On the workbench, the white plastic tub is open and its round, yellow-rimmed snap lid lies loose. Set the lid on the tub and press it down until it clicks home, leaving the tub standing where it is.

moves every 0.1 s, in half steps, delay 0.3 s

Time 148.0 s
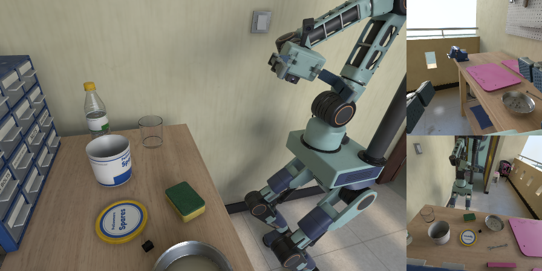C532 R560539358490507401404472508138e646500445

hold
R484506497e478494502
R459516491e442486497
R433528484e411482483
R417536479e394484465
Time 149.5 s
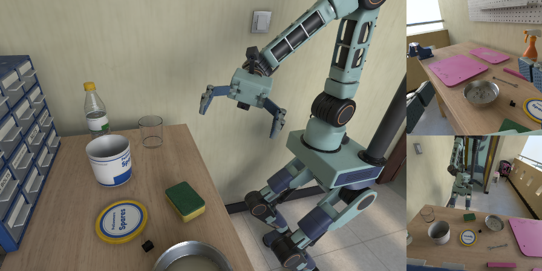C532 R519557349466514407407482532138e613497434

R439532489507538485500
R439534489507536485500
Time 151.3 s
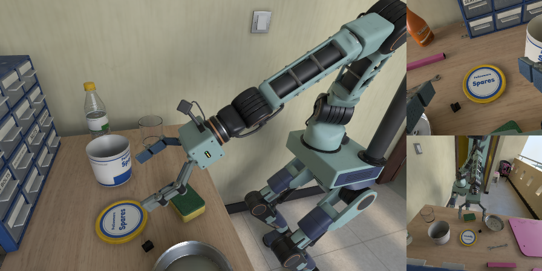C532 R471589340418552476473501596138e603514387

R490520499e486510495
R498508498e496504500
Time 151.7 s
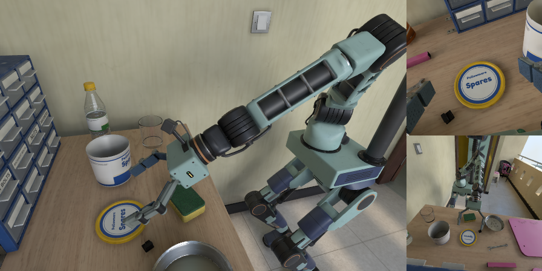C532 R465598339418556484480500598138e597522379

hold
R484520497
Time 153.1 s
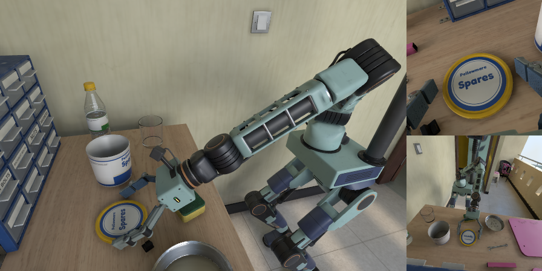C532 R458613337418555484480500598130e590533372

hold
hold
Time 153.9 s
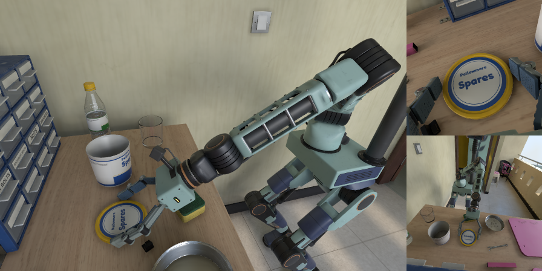C532 R458613337418555484480500598116e590533372

R500448502
R497424510500506500500
R493410517500512500500
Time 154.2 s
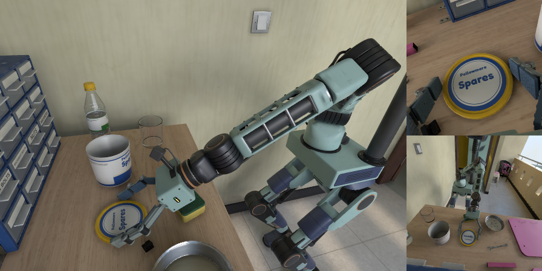C532 R458613337418555484480500598116e590533372

R486404529500518500500
R480408545500520500500
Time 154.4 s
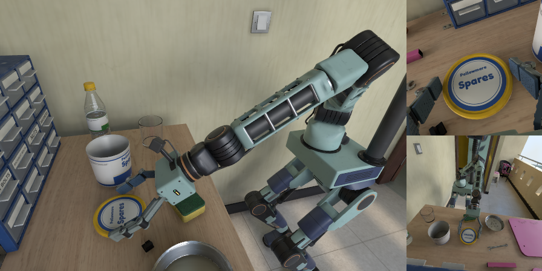C532 R458606338418555484481499598116e590529375

R473422562500522500500
R466438575500522500500e477482540
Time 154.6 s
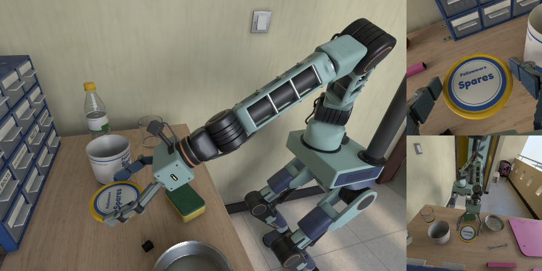C532 R457595340417555489486499599116e589524380

R459456587500522500500
R456472593500522500500
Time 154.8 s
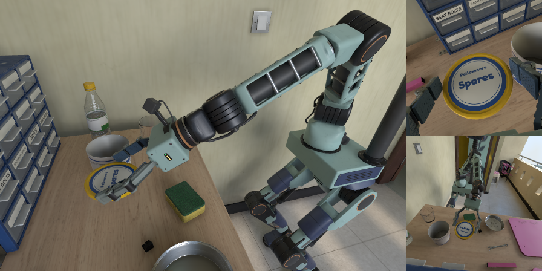C532 R455586345416555496495500600116e588520385

R463492583500516502500
R468506572500510502500
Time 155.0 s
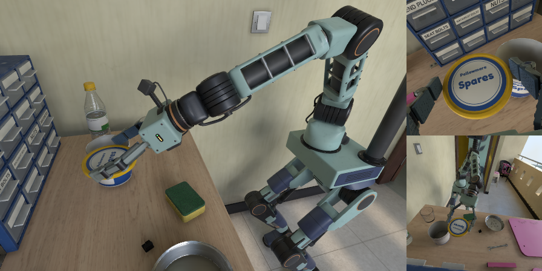C532 R451579354416555503503499600116e586518390

R475516554
R483522539
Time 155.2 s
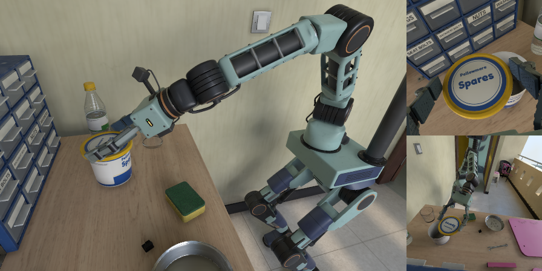C532 R446577364417555509511500599116e583518393

R490518519
R495512508
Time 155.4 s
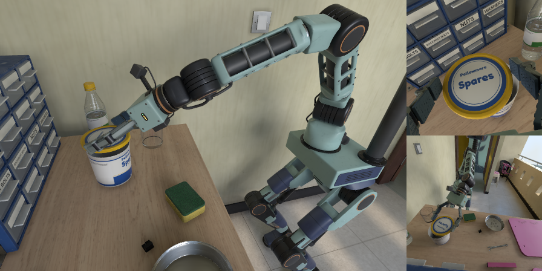C532 R443578372417555512514500599116e581518395

R500508502
hold
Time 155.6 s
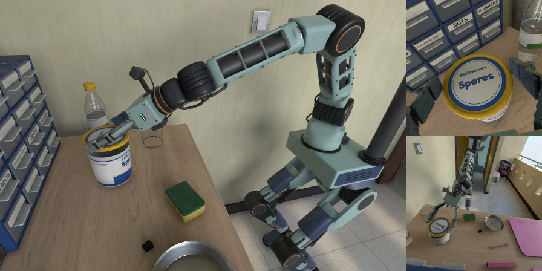C532 R442581375417555512514500599116e580518395

hold
hold
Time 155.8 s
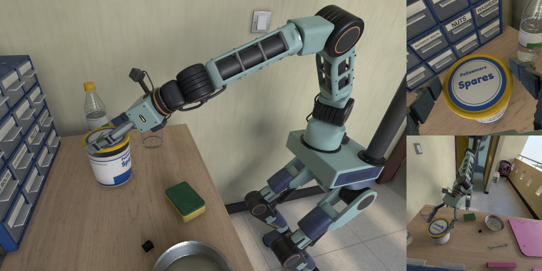C532 R441582376417554512514500599116e579518395

R498508502
R498514502
R498518502
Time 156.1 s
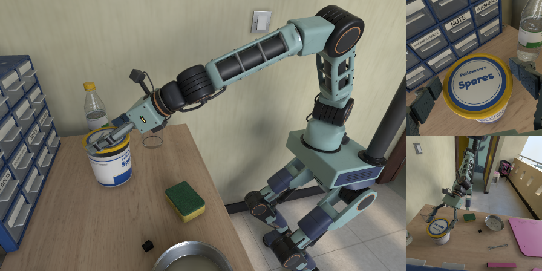C532 R441582376417554512514500599116e579519395

R500516500
R500516500
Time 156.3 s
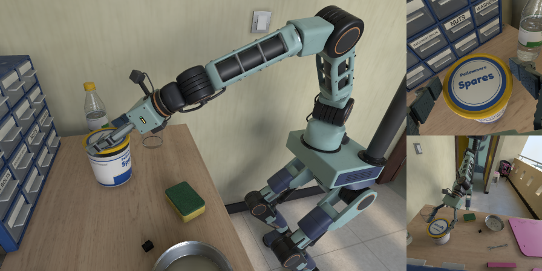C532 R441583376417555512514500599116e579519395

R502516500
R502510500
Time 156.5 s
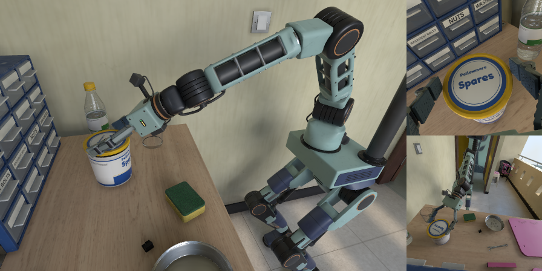C532 R441585376417555512514500599116e579519394

R500506500
hold
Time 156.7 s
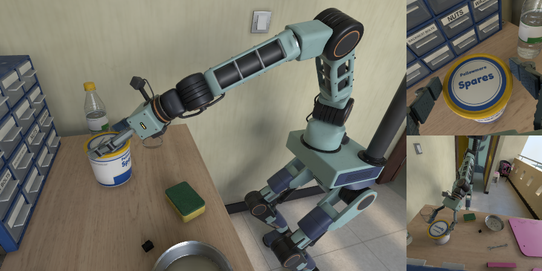C532 R441587376417554512514500599116e579520394

hold
R500504500500502498515
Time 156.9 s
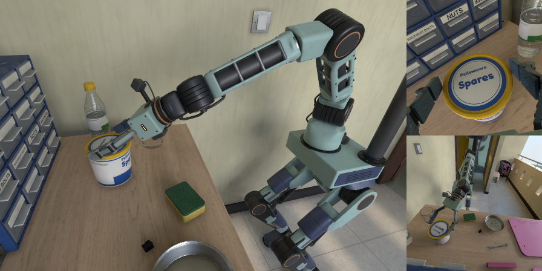C532 R441588376417554512514500599116e579520393

hold
R500504500500500500500
hold
